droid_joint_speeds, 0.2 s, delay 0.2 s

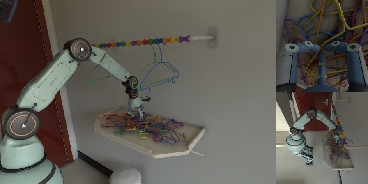R joints 10 32 91 4 35 167, 572 -104 38, 22 -3 -98, -98 -1 -22, 13, tips 0 -14 133, 13 7 133, -13 8 133. Torso joints 247. Base. Camera -210 -760 490, 74 62 -27, 62 -78 -7

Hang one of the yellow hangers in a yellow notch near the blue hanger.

[0.00, 0.00, 0.00, 0.00, 0.00, 0.00, 1.00, 0.000, 0.013, 0.000, -0.012, -0.008, 0.000, 0.013, -0.008, -0.002, 0.000, 0.000, 0.000, 0.00]
